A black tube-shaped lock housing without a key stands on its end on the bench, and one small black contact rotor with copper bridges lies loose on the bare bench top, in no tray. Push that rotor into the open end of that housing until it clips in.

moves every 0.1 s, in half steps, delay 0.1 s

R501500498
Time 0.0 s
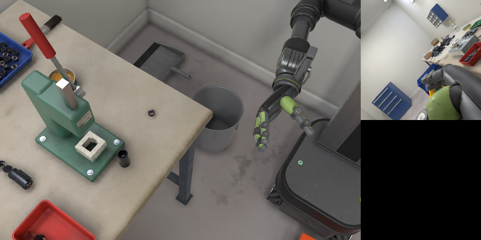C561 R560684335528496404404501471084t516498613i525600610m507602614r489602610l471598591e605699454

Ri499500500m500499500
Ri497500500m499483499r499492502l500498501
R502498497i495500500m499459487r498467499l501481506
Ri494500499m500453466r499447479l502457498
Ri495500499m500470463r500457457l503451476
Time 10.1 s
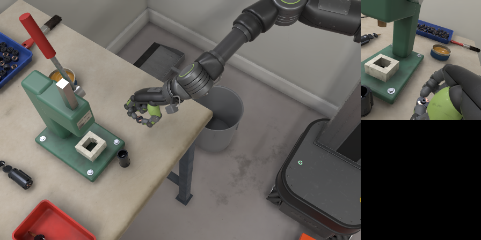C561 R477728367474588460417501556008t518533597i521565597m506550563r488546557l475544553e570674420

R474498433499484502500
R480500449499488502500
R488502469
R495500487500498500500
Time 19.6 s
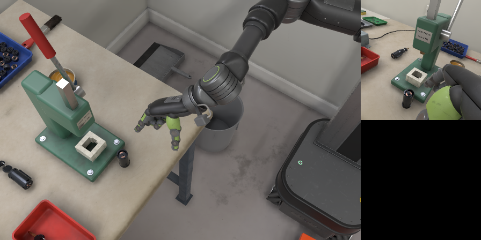C561 R491707347478588457410500545060t516498613i517598610m506550571r488546564l474544558e571668419

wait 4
R503500500
hold
hold
hold
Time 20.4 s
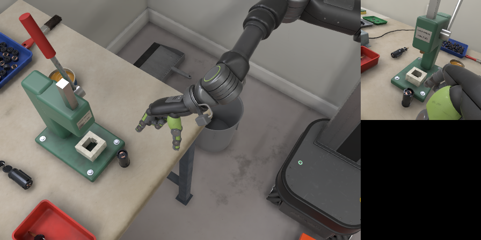C561 R491708347479588457410500544060t516498613i517598610m506550571r488546564l474544558e571668419

hold
hold
hold
R501498498
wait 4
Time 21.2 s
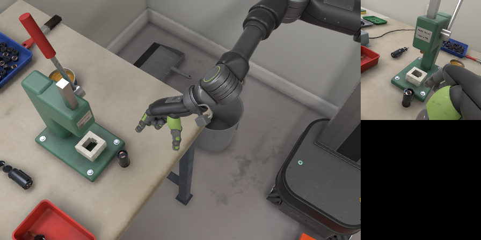C561 R491708346479588457410500544060t516498613i517598610m506550571r488546564l474544558e571668419

hold
hold
hold
hold
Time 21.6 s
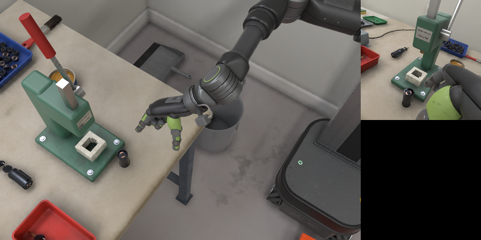C561 R491708346479588457410500544060t516498613i517598610m506550571r488546564l474544558e571668419

done
